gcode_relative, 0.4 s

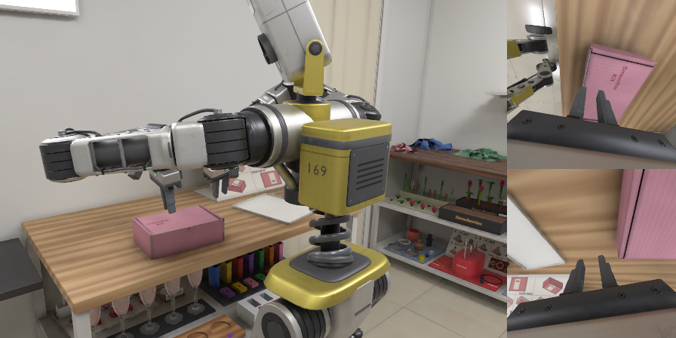R 484 -101 120, 33 -18 -93, 1 98 -18, 26. L 407 133 142, 7 -16 -98, 99 -13 10, 20. Base. Camera -508 647 505, 72 -65 -24, -67 -74 1

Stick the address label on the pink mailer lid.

T1 G91 G1 X-16.2 Y-81.6 Z-1.2 A-10.0 B-10.4 C6.4 S25.6
T2 G91 G1 X27.4 Y33.2 Z12.7 A6.0 B2.8 C0.6 S20.0
